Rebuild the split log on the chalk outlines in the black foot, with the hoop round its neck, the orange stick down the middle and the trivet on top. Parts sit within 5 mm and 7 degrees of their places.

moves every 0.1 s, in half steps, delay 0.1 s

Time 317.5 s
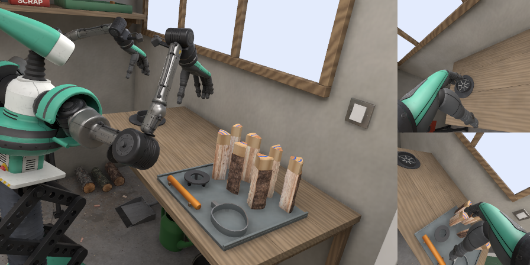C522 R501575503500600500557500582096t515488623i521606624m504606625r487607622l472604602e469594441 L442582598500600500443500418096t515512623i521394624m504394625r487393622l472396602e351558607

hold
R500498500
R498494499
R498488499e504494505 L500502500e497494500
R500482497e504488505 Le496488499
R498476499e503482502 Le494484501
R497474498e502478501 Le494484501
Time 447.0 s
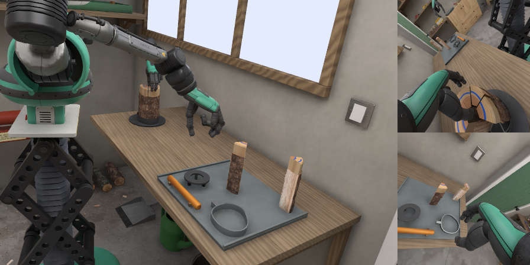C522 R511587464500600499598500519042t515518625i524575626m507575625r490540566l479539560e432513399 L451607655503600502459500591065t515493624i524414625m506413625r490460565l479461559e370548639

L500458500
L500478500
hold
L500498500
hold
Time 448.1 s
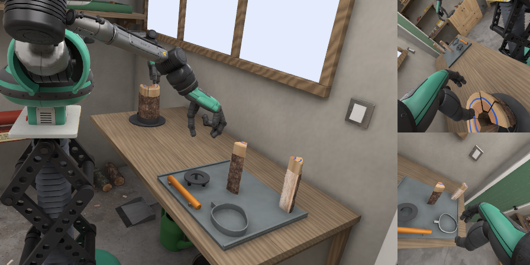C522 R514587458501600499598499517042t515518625i524575626m507575625r490540566l479539560e435513393 L456600650504600501460501592065t515493624i524414625m506413625r490460566l479461559e376548633

B520449486
B522442484
L501498496502500501500 B524438483
B525435482
B526434482
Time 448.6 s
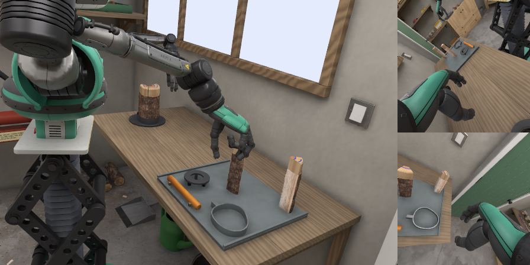C522 R531587425500600499599500512042t515518625i524575626m507575625r490540566l479539560e447513366 L483599620503600502465500594065t515493624i524414625m506413625r490460566l479461559e402548609

B525435482
B524438483
B522443485
B520450487
B517459489
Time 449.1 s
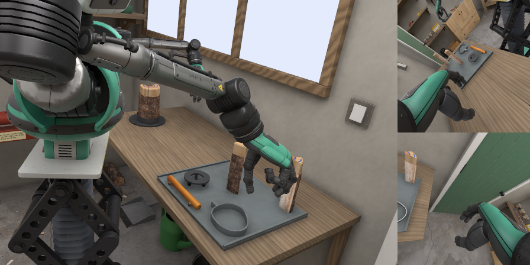C522 R546588390500600500600500506042t515518625i524575626m507575625r490540566l479539560e458513337 L509599588503600502471499596065t515493624i524414625m506413625r490460566l479461559e427548582

B513468491
B508479494
B504490497
hold
hold
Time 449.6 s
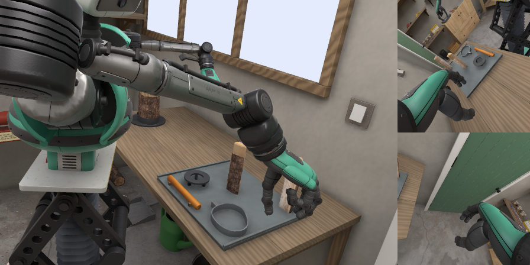C522 R550588379500600500600500504042t515518625i524575626m507575625r490540566l479539560e461513327 L517599577503600502473499596065t515493624i524414625m506413625r490460566l479461559e435548573

hold
hold
hold
L507494483500504500500
L513492469500512500500t500499500i500501500
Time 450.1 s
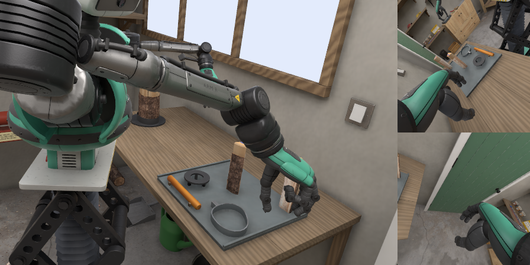C522 R549587380500600499600500504042t515518625i524575626m507575625r490540566l479539560e461513327 L517599577503600501473499596065t515493624i524414625m506413625r490460566l479461559e435548573

L524490448500522500500m500501500
L533486428499528502500m500500501
L542482409499534502500t500494500i499502500m500503500r500500499
L546478400500538503500t500498500m500502500r500499500
L548478398502538501500t500495500i500503500m500503499r500500499
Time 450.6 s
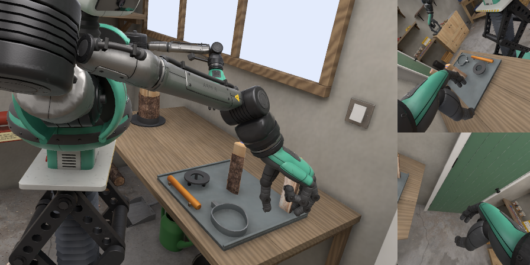C522 R549587380500600499600500504042t515518625i524575626m507575625r490540566l479539560e461513327 L525596559502600501498500600059t515490624i523416625m506415625r490460566l479461559e446547572

L545480399500538500500t499500500i501500500m500501500r500500501e573492482
L544488400499538502500t500501500i500501500e578490475
L544496400499538502500t500501500e583490469
L546508400499538502500i500501500m500501500e580500462
L546514400500538500500t500499500i500501500m500502500
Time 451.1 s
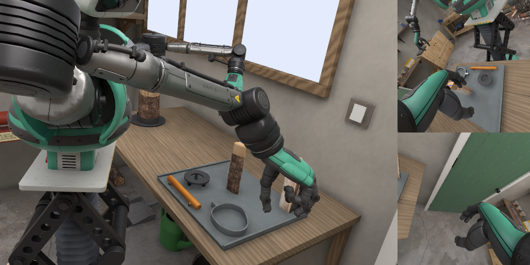C522 R549587380500600499600500504042t515518625i524575626m507575625r490540566l479539560e461513327 L537594533501600500532500595058t515490624i524417625m506416625r490460566l479461559e466546565

L546518400500538500500t500495500i500502500r500500499
L545518402502536501500t500498500
L543518405502536501500t500496500i500503500m500502500
L540518412500532500500t500501500i500501500m500501500e569502429
L530514433500526500500
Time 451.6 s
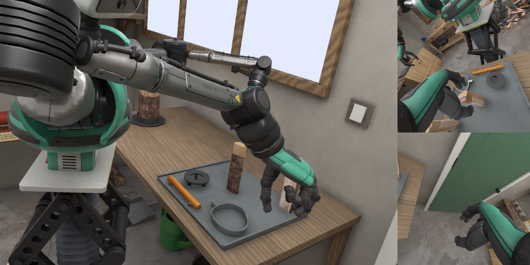C522 R549587380500600499600500504042t515518625i524575626m507575625r490540566l479539560e461513327 L548598509500600500560500580051t515486624i524420625m506419625r490460566l479461559e486548549

L519508457500516500500i500499500
L507506480500508500500
hold
hold
hold
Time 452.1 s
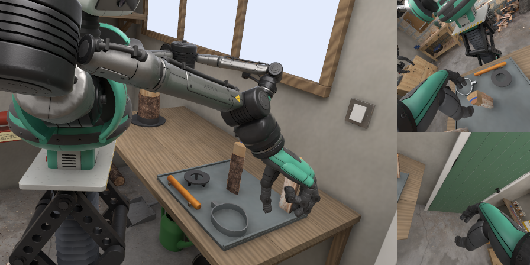C522 R549587380500600499600500504042t515518625i524575626m507575625r490540566l479539560e461513327 L550600503500600500566500575053t515487624i524419625m506419625r490460566l479461559e491548543

hold
L500508497
L498520496
L495536496
L494544498
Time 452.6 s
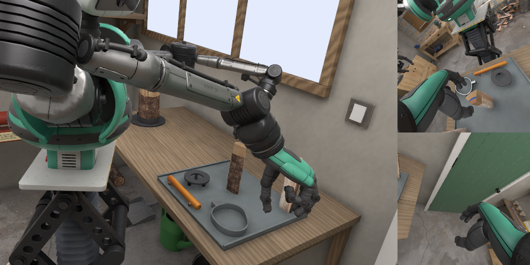C522 R549587380500600499600500504042t515518625i524575626m507575625r490540566l479539560e461513327 L550603502500600500566500575053t515487624i524419625m506419625r490460566l479461559e491550543

L497548498498500499500
L498546499
L500536500
L500524500
hold
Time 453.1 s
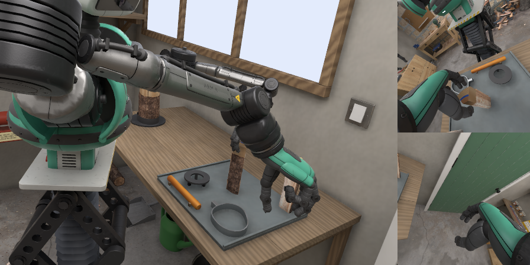C522 R549587380500600499600500504042t515518625i524575626m507575625r490540566l479539560e461513327 L549613502500600500566500575053t515487624i524419625m506419625r490460566l479461559e490554543

L498504499
hold
Lt500494500i500506500m500506500
Lt500489500i500511500m500511500
Lt500488500i500512500m500512500
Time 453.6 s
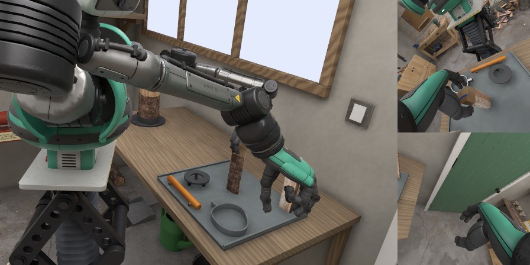C522 R549587380500600499600500504042t515518625i524575626m507575625r490540566l479539560e461512327 L549614502500600500566500575043t515483624i524424625m506424625r490460566l479461559e490555543

Lt500489500i500512500m500512500
Lt500490500i500505500m500505500
Lt500500499i500501500m500501500
Lt501493498i499503499m500502499
Lt502486496i499508498m500507497r500500497l500500498
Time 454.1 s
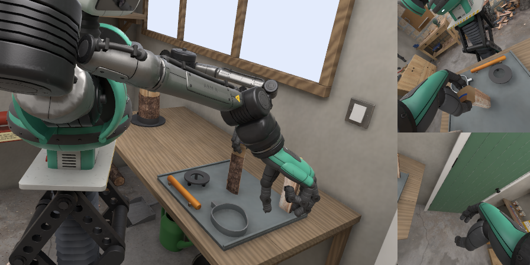C522 R549587380500600499600500504042t515518625i524575626m507575625r490540566l479539560e461513327 L549614502500600500566500575030t515477624i524431626m506432626r490460566l479461559e490555543

Lt502481495i499510497m500509496l501500497
Lr500500497
L500498500t502481495i499510497m499509497r500500497l501499497
Lr500500497
Lr500500497l500500498
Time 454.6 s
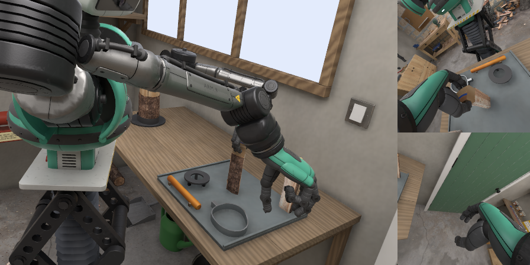C522 R549587380500600499600500504042t515518625i524575626m507575625r490540566l479539560e461513327 L549614502500600500566500575028t515476624i524433625m506433625r490460561l479460555e490555543

Lr500500497l500500498
hold
L500496500
L500488500r500499498l500499498e502488501
L500476500
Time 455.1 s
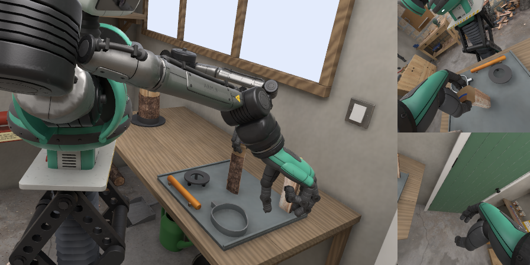C522 R549587380500600499600500504042t515518625i524575626m507575625r490540566l479539560e461513327 L549613502500600500566500575028t515476624i524433625m506433625r490460558l479460553e490554543

L499460502
L496446502500498500500r499499499l500499499
L492446511500486500500
L485454524500470500500
L472472544500446500500r500498499e436486570
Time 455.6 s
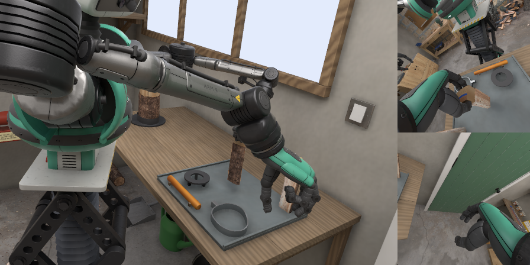C522 R549587380500600499600500504042t515518625i524575626m507575625r490540566l479539560e461513327 L548602504500600500558500581028t515476624i524433625m506433625r490459556l478459551e487550548

L464486558500430500500e408490584
L460496568499418502500e394494583
L459498569499416502500e380498575
L457498568498414499500e375494565
L457498568500414500500
